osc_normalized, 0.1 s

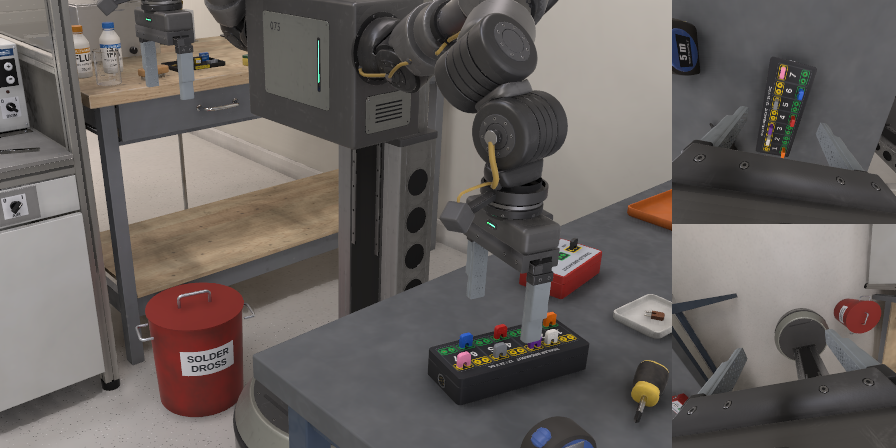R 450 81 239, 0 0 -100, 0 -100 0, 110. L 391 738 89, 0 0 -100, -28 -96 0, 96. Camera 1002 1187 505, -58 -71 -39, -77 63 0

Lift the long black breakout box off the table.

[0.000, 0.000, 0.000, 0.000, 0.000, 0.000, -1.00, -0.010, 0.007, -0.083, 0.000, 0.000, 0.000, -0.75]
